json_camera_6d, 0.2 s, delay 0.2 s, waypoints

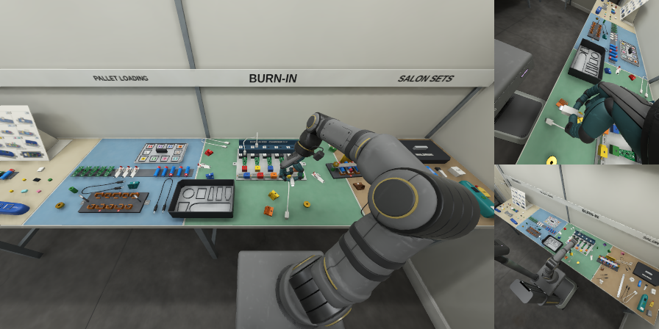R 163 61 603, 24 88 41, -91 7 40, 3, tips 14 27 90, 16 48 92, 6 38 53. Base. Head 0 48. Camera 698, 0 -67 -74
{"arm": {"position": [0.163, 0.061, 0.603], "rotation": [-0.324, 0.472, -0.820, -0.914, 0.066, 0.399], "gripper": 0.003, "thumb": [0.014, 0.027, 0.090], "index": [0.016, 0.048, 0.092], "middle": [0.006, 0.038, 0.053]}, "base": [0.000, 0.000, 0.000], "head": [0.000, 0.839]}

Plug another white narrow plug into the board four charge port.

{"arm": {"position": [0.154, -0.036, 0.555], "rotation": [-0.266, 0.648, -0.713, -0.835, 0.215, 0.507], "gripper": 0.000, "thumb": [0.016, 0.042, 0.082], "index": [0.018, 0.032, 0.081], "middle": [0.006, 0.037, 0.053]}, "base": [0.000, 0.000, 0.000], "head": [-0.001, 0.839]}
